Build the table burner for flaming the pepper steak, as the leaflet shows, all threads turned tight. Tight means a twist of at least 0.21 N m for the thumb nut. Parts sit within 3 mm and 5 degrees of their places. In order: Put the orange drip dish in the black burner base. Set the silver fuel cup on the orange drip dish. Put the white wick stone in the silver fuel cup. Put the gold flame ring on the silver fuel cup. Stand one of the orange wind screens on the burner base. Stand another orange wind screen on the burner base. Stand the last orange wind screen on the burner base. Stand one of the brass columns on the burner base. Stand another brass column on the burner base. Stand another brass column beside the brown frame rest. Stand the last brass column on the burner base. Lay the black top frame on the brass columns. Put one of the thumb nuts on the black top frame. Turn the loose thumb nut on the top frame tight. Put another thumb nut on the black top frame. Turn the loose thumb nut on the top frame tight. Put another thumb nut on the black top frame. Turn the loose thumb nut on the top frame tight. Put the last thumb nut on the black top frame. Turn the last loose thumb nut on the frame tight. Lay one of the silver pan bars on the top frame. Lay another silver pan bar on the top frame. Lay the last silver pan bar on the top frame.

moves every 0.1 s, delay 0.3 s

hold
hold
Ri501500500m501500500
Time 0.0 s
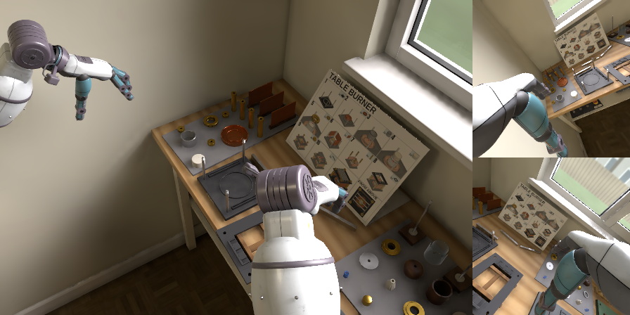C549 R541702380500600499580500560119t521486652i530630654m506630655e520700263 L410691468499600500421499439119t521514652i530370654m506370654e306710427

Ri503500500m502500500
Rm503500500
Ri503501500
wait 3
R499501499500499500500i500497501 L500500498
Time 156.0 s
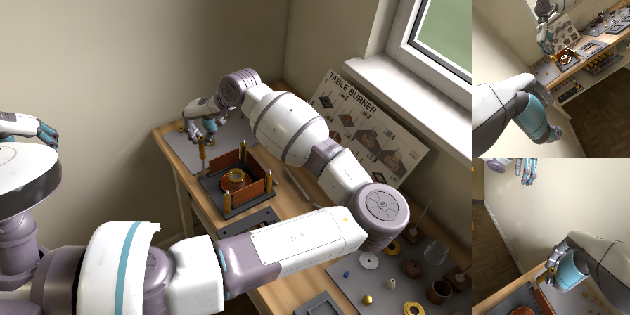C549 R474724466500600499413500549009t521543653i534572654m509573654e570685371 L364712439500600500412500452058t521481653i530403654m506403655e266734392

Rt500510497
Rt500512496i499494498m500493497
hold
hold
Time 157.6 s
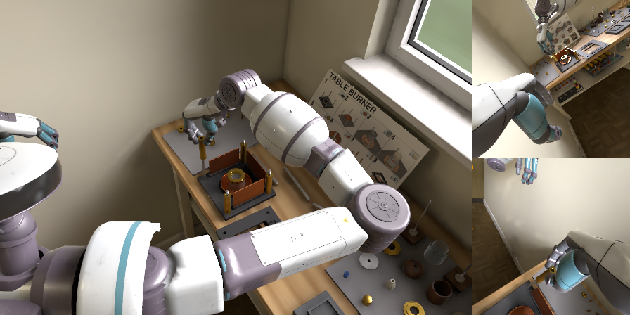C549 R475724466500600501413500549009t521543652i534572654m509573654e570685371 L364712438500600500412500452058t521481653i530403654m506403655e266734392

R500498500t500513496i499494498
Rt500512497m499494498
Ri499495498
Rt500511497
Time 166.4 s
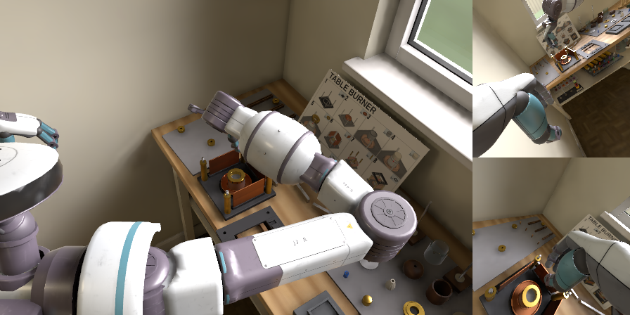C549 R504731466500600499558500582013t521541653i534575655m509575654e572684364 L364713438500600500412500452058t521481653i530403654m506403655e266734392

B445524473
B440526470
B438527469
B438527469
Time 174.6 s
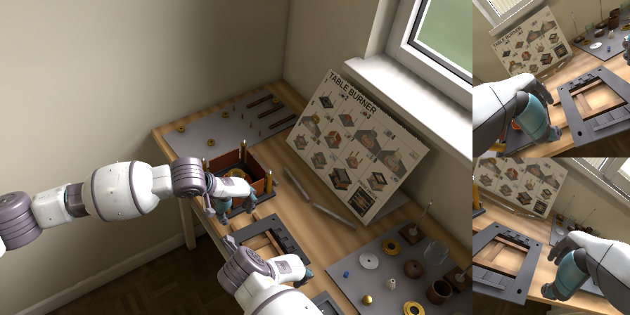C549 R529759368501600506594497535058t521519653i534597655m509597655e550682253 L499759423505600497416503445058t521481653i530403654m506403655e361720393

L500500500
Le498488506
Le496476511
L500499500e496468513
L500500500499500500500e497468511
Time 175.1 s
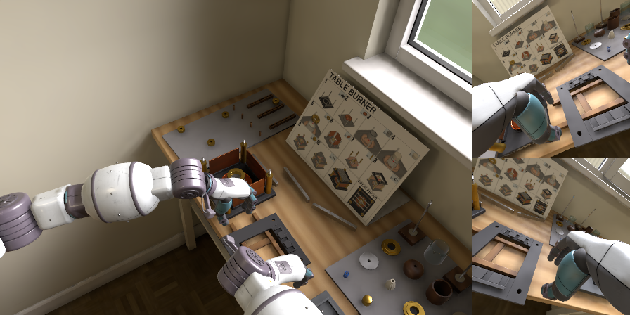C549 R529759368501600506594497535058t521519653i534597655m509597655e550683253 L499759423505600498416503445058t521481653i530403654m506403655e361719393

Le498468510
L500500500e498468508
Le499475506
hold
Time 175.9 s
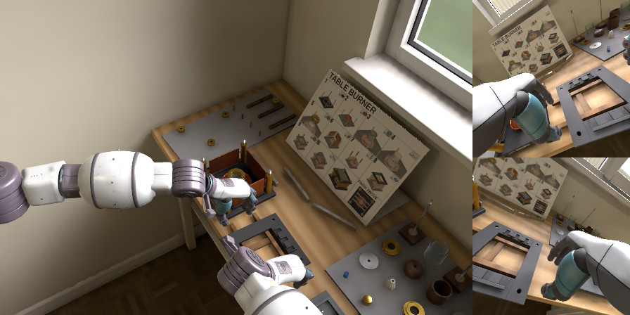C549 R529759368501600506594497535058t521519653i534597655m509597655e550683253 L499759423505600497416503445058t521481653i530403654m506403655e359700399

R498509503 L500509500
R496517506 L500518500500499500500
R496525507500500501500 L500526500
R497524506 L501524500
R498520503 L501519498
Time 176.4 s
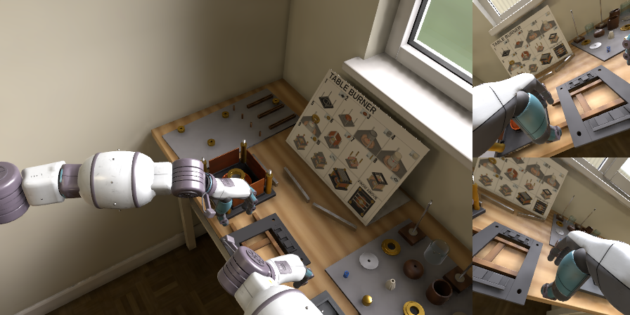C549 R528760369501600506594497535058t521519653i534597655m509597655e550684255 L499761423505600497416503445058t521481653i530403654m506403655e359702399

R498513502 L501513496
R497507503 L502506495
R497502505e500501509 L503502495e503498499
R497500506 L503501495
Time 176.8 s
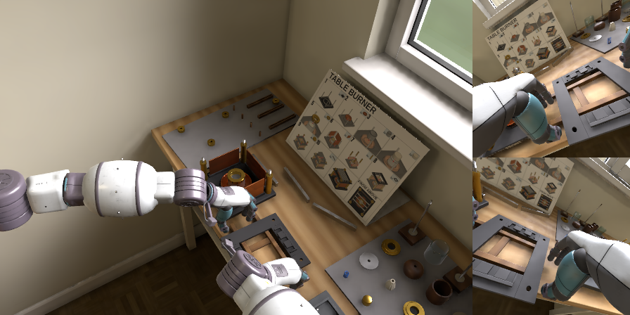C549 R527769371500600506594498535058t521519653i534597655m509597655e550687258 L499770422505600497417502444058t521481653i530403654m506403655e360707398

R498499506 L503500495
R498500504500500500500t501500500 Lt501500501
Rt502500500
Rt503500500
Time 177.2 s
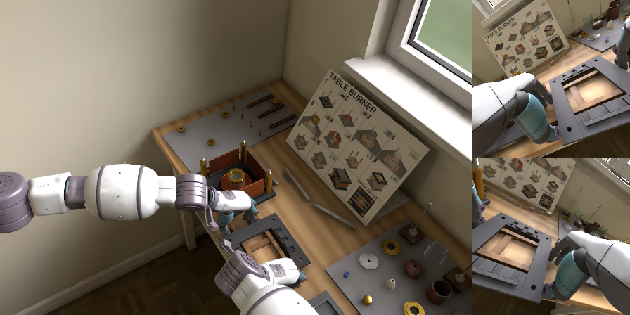C549 R526770372500600506594498534058t520519653i533597655m509597655e550687260 L500771421505600497417503444058t520481653i529403654m506403655e361706397

Ri502500500 Lt503501501i502500501
R498500502t504499501 Lt504501500
R498496503t505499501 L502496496i502500500
R498488504i502500500 L502489495
R497480504t505499500 L503481495t505501500
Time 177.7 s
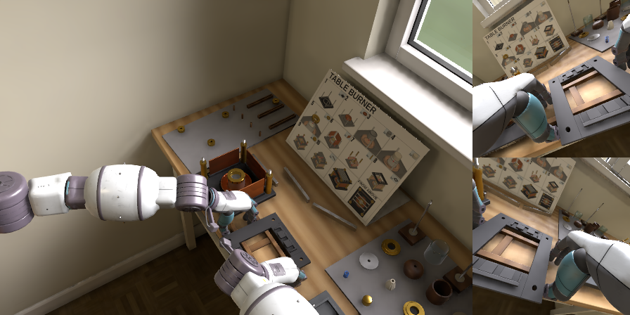C549 R526770373501600506594498534058t519519653i533597655m509597655e550688260 L500771421505600497417503444058t519481654i529403655m506403655e361706397

R497474504i502500500 L503475495i502500500
R497471503t506499500 L502472494e501483504
R497470503 L502470494t506501500
R498468503 L503468494i503501500
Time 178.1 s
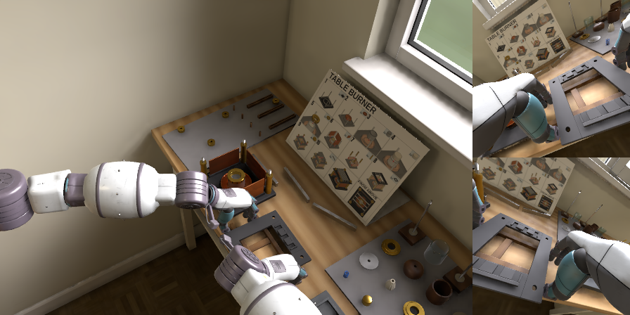C549 R526765373500600505594498534058t519519653i533597655m509597655e550686260 L500765421505600497417502444058t520481653i529402655m506403655e361704398

R498468503t507499500i503499500 L503468494
R498467503 L503468494t506501501
R497468503 L503468494
R498468506501498500500t507499501 L502468495500500499500t507501501e501482502
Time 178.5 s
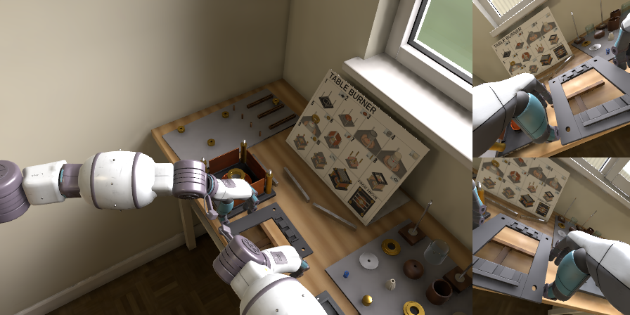C549 R526753373500600505594498534058t520519653i533597655m509597655e550684258 L500754421505600497417502444058t520481653i530402655m506403655e360697400

R499470509500496500500 L499469496500498500500t507501500
R500473514500493500500 L496474498500495500500i502501500
R500481518501490500500t508499500 L493482500499492499500
R501489522501489500500 L492489502499490499500
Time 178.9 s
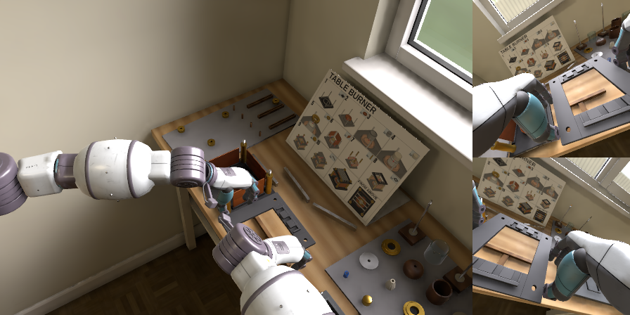C549 R527742374500600505594498535058t520519653i534597655m509597655e550682257 L499742421504600498418502442058t521481654i530402655m506403655e360691401

R501494523501488500500 L492494502499490499500t507501500
R501496523501488500500 L493496502500490499500
R500497523502488500500 L493498501500490499500
R499497522502489500500 L493497500500491500500e498495501
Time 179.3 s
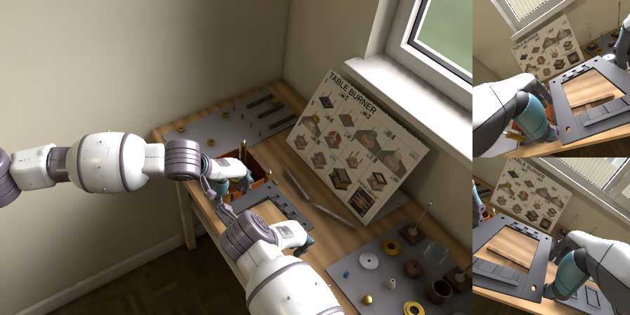C549 R528737380500600504588498547058t521519653i534597655m509597655e550682259 L495738424505600498427502432058t520481653i530403655m506403655e357688402

R499497520502490500500 L495498499500492500500t508501501e499495501
R498497515502493500500i501500499e500499507 L498497498500494499500
hold
R495497505
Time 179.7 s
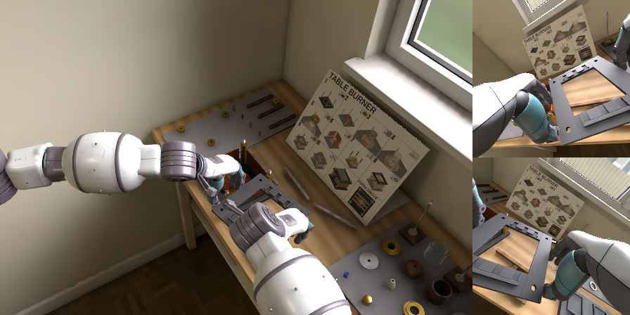C549 R530737388499600504580498559058t521519653i534597655m509597655e551683261 L491737427505600499437502423058t520482653i530403655m506403655e355687402

Rt508499500 Lt509501500
R495497503501499500500i502500501
L504498495
hold
R495498504501499501500 L503498495500500500500
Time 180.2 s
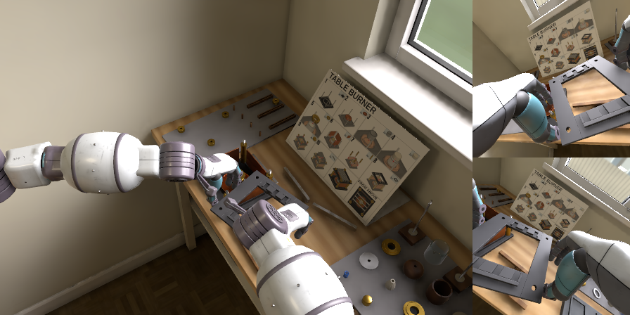C549 R530737389499600505579498562058t521519653i534597654m509597655e551682261 L490738427505600499439503421058t521481653i530403655m506403655e355687402

R496498509501496501500 L501498496500497500500
R497498515501493500500t508498501 L498497498500494499500
R498498521501490500500i502499500 L496498500500491499500t509500500
R498498524501489500500 L495498501500490499500
R497497525501488500500 L496498501499489499500
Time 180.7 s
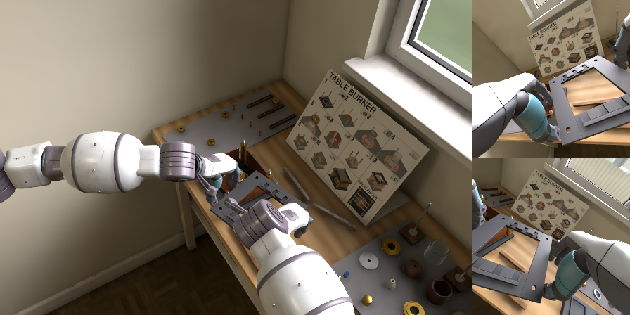C549 R530737390499600505577498564058t521519653i534598655m509597655e551682262 L490738427505600499441502419058t521482653i530403655m506403655e355687402

R497497525501488500500 L496498501500489499500i501500499
R496497525501488501500t509499500 L496498501500489500500
R496498526502488501500 L497498501500489500500t510500500e505495499
R496498526502488501500i502499499 L498497502500489499500i501500500
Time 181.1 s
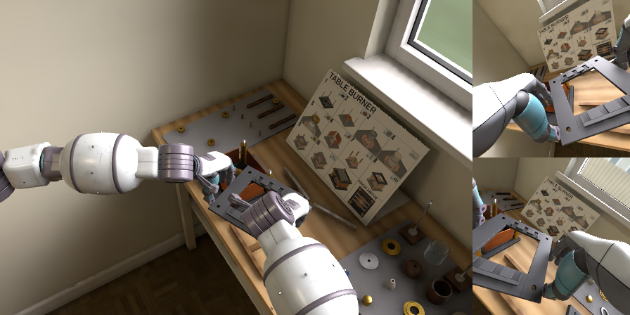C549 R532737399498600504567498574058t521519654i534597655m509597655e551684267 L486738430506600500454502411058t521482653i530403655m506403655e354687402

R495498526501488500500t508498500 L498497502500489499500
R494497526501489500500 L498498501500489500500
R494497526502488500500 L498498502500489500500i501500501
R494498526502488501500i502498500e498501518 L499498502500489499500
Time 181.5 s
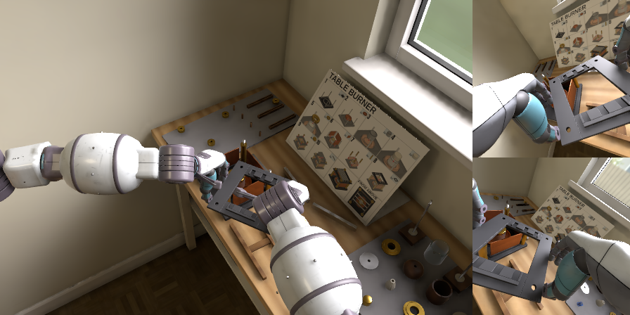C549 R533737408497600504555499584058t522519653i534598654m509597655e550685273 L483738432505600501467503406058t521482653i530403654m506403655e355686402

R493498526502488501500 L499497502500489499500i502499501
R492497527501488500500 L500497502500488500500t511499501
R492497526501488500500 L500497502500489500500
R492498524502489501500t508497501 L502498502500490500500
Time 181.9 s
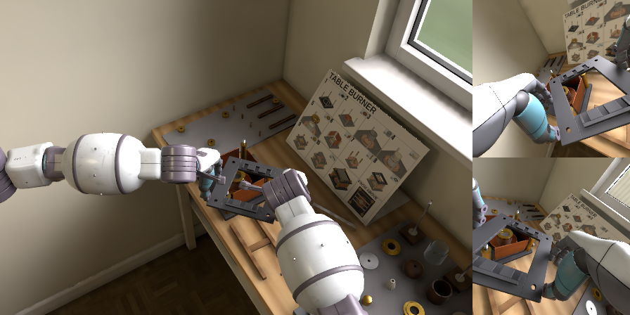C549 R533737417496600503542499591058t522519653i534598654m509597655e549686280 L481738434506600501481502402058t521482653i530403655m506403655e356687402

R491498519502491501500 L502498501500491499500e510497497
R492498512i502498501 Lt512499500
hold
Rt508498500
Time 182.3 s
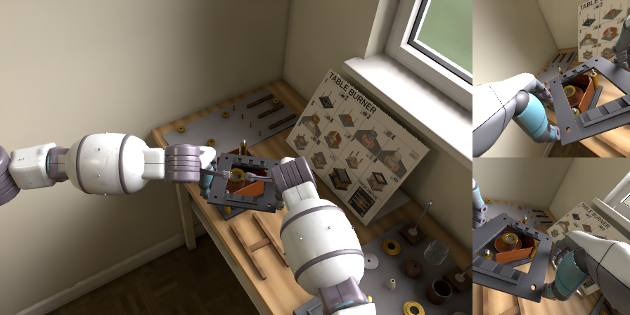C549 R533737427496600503528499596058t522519653i533598654m509597655e548688287 L479738436505600502495502400058t520481654i530403655m506403655e359687401

Li501500499
hold
R492499503501498501500t507498500i503498499 L505498499500499500500t513500500
R491499509501495501500 L504498500500496500500
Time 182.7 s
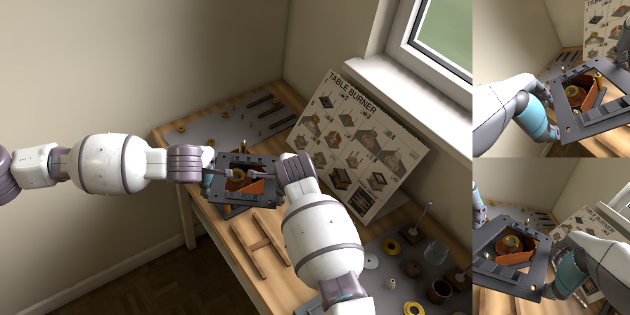C549 R533737428496600503526498596058t522518654i533597655m509597655e548688288 L478738436505600502498502400058t520481653i530402655m506403655e359686401

R491499516501492501500 L503498501501492499500
R490499523501490500500t507498500 L503498503501490499500
R489499526501488500500 L503498504500489499500
R489499527501488501500 L503498505500488499500
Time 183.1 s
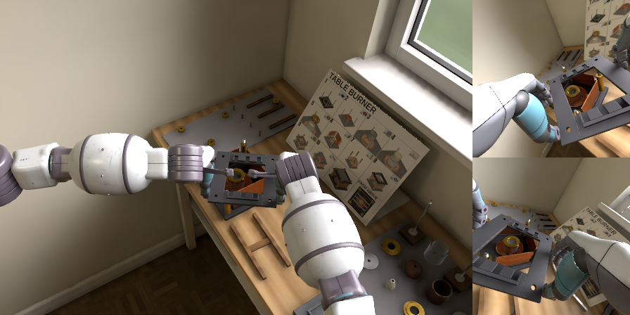C549 R533737431496600503522498598058t522519653i534597655m509597655e547688291 L478738437504600503503502400058t520481653i530403654m506403655e360686401

R488499526501488501500 L503498505500488499500t514500500i502500501
R488499526501488501500 L504498505501488500500
R487499526501487500500 L504497505501488500500e518497494
R486500526501487501500 L505498505500488500500t514499500e518494494
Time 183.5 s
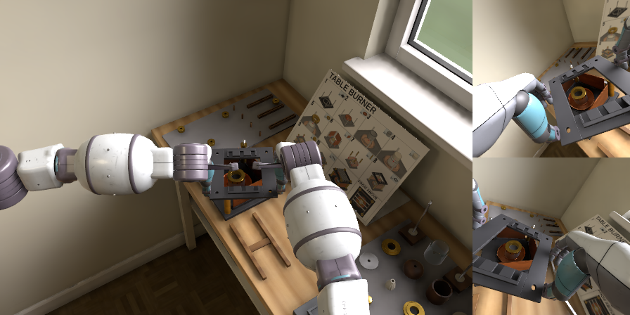C549 R532737441495600502507498600058t521519653i534597655m509597655e544690301 L477738439504600503517502402058t520482653i530403654m506403655e364687400

R486500526501487501500e488501530 L504498507500488499500e518488495
R486500526501488501500 L505498507500488499500t515498500i502499500e518484494
R485498526501488500500 L506496508501488499500e519488493
R484499525501487500500 L505497508501488499500e520495493
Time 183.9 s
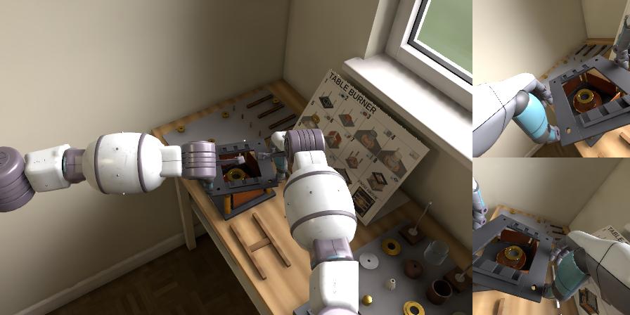C549 R530738451495600501492498600058t521519653i533598655m509597655e540692312 L476739441503600503532502405059t520482653i530403655m506403655e368685398

R484501525500487501500t508497501 L506498508500488500500
R484500525500487501500i503497500 L506497509500488500500
R484499524501488501500 L507497509500488499500t516498500i502498500
R484499521501489501500t508496500 L506498508501489499500
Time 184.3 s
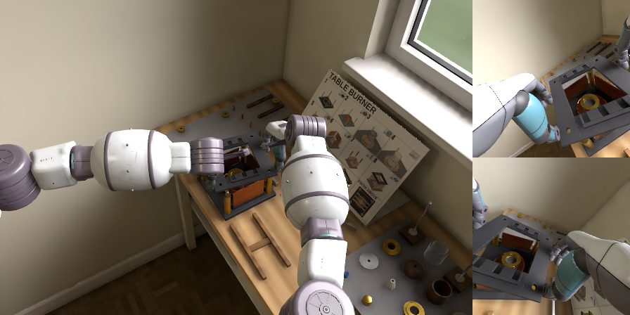C549 R528738462495600500477498597058t521519653i533598655m509597655e533693325 L476739444503600504546503411058t520482653i530403655m506403655e374683396

R485499516501490501500i503496500 L506498507501491499500t516498499
R487499508 L505497505t517498499
Ri504496500 L505497503501497499500
hold
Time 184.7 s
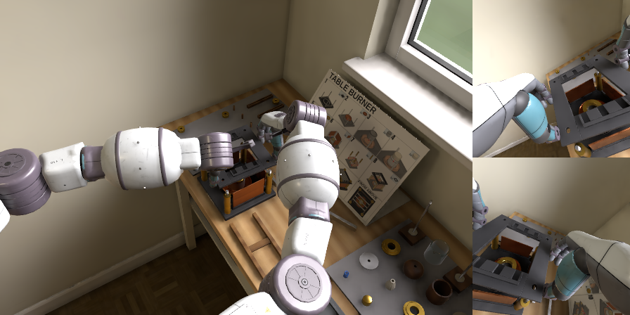C549 R525738471494600500465498593058t521519653i533598655m509597655e524693338 L477739447502600505557503418058t520481653i530403655m506403655e379684394

R491499497t509496501
R491500498500498501500
Ri504496499 Lt518499500
Rt510496500
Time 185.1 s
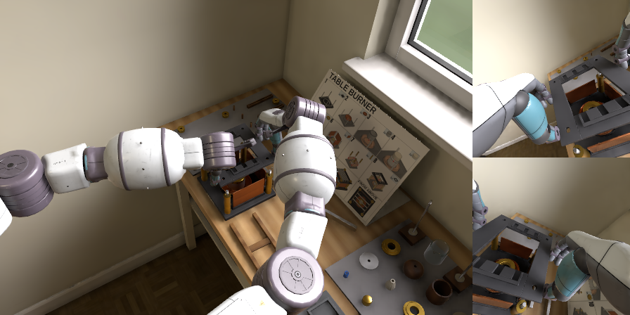C549 R525738472495600500463498593058t520519653i533597655m509597655e523693339 L477739447502600505558503419058t520481652i530403655m506403655e380684394

hold
R491499497t510497500i505497500 L504496503i502499500
R492500495 L505496501t518499501
R494502489500497502500 L508498494500498500500
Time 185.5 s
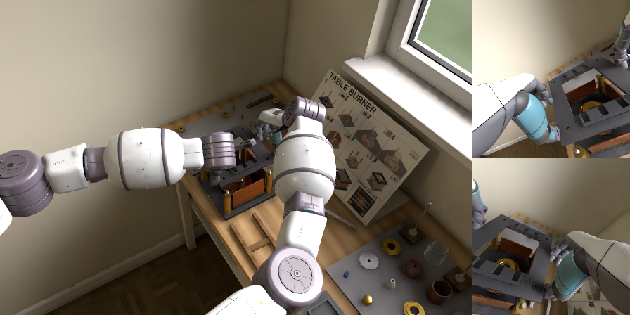C549 R525738472495600500463498593058t520518653i533597654m509597655e523693339 L477739447502600505558503419058t521481653i530403655m506403655e380684394

R495504484t511496501 L510499488500497501500
R496506483500496503500 L511500486500497501500t518498500
R495506485 L510500490
R493507490 L508502496500498500500
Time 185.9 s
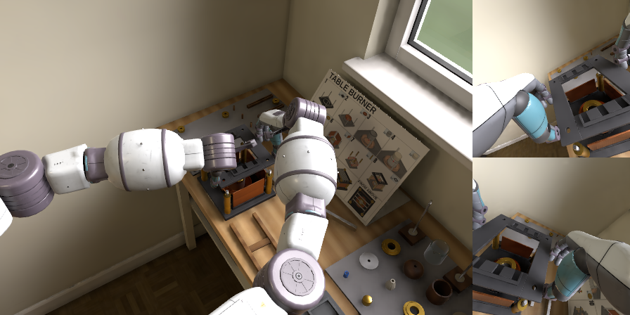C549 R526739470494600500463498593058t521519653i534597655m509597655e525693336 L478740444501600505559503419058t520482654i530403655m506403655e381684393

R491507495 L505504501
R490507498499498502500 L504504503i503499500
R490505498t511497500 L504504504
Lt518498499e506497497
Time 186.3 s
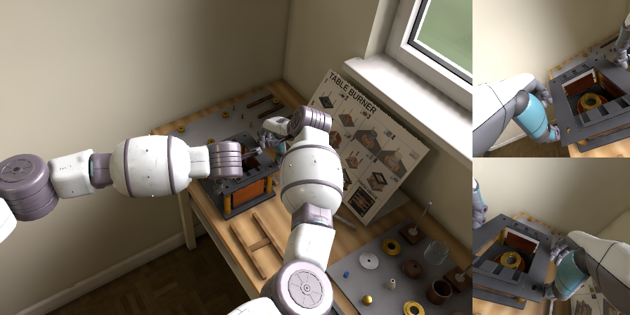C549 R527742466493600500462497592058t521519654i534597655m509597655e527695333 L480741440500600504560504420058t520482654i529403655m506403655e383685392

hold
R490500497i503496499 Lt518498499
hold
hold
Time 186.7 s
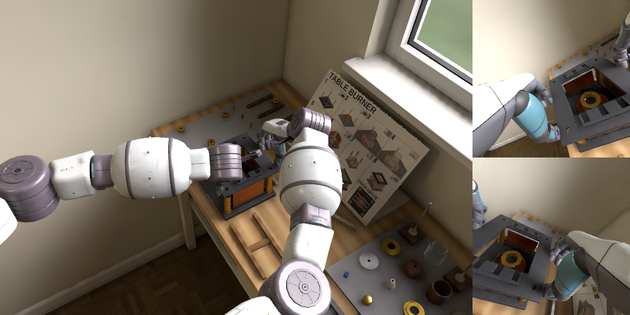C549 R527743467493600499462498592058t521519653i534597655m509597655e527696334 L479743440500600504560504420058t520481653i530403654m506403655e383686392

R490502497t511497500 L504501504i503500500
R490506497e501502497 L504505503
R490509497e501503497 L504507503
R490508498 L505506504
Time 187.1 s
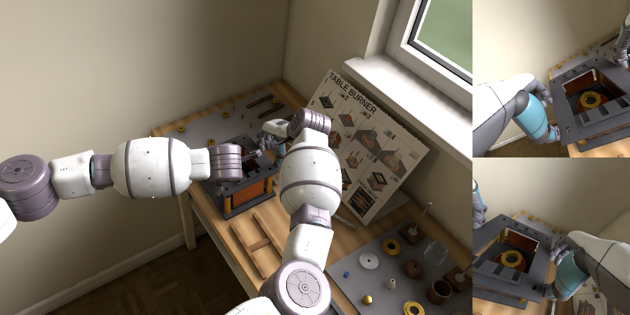C549 R527744467493600499462498592058t521519653i534597654m509597655e526696334 L479743440500600504560504420058t520481653i530403654m506403655e383686392

R491506497i504497500 L505504504
Lt518498500
R490501497
hold
